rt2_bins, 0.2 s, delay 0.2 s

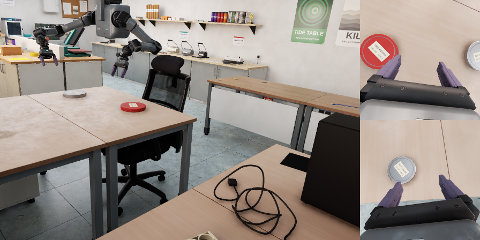R 536 -61 249, -1 61 -79, 100 8 5, 94. L 234 437 217, 50 8 -86, 17 -99 1, 94. Base. Camera 1432 2263 607, -69 -65 -32, -70 71 6

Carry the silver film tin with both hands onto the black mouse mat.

0 121 127 122 130 128 112 109 136 119 124 128 124 126 109 128 128 128
